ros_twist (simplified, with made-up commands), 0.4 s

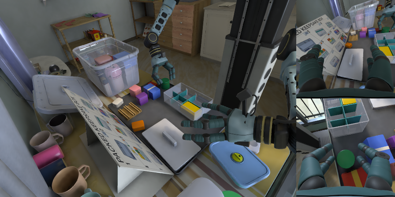R 236 -226 60, 13 63 -77, 98 -21 0, 58, tips 19 -37 131, 19 37 131, -19 37 131, -19 -37 131. L 431 131 178, 31 -91 -28, -93 -24 -28, 112, tips 19 66 131, 19 -66 131, -19 -66 131, -19 66 131. Base. Camera 688 308 513, -40 -66 -63, -79 60 -12

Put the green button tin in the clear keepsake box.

right_twist: {linear: {x: 0.000, y: 0.000, z: 0.000}, angular: {x: 0.00, y: 0.00, z: 0.00}}
right_gripper: {position: 0.043}
right_thumb: {thumb_x: 0.000, thumb_y: 0.021, thumb_z: 0.000}
right_index: {index_x: 0.000, index_y: -0.020, index_z: 0.000}
right_middle: {middle_x: 0.000, middle_y: -0.022, middle_z: 0.000}
right_ring: {ring_x: 0.000, ring_y: 0.022, ring_z: 0.000}
left_twist: {linear: {x: 0.000, y: 0.000, z: 0.000}, angular: {x: 0.00, y: 0.00, z: 0.00}}
left_gripper: {position: 0.112}
left_thumb: {thumb_x: 0.000, thumb_y: 0.000, thumb_z: 0.000}
left_index: {index_x: 0.000, index_y: 0.000, index_z: 0.000}
left_middle: {middle_x: 0.000, middle_y: 0.000, middle_z: 0.000}
left_ring: {ring_x: 0.000, ring_y: 0.000, ring_z: 0.000}
cmd_vel: {linear: {x: 0.000, y: 0.000}, angular: {z: 0.000}}
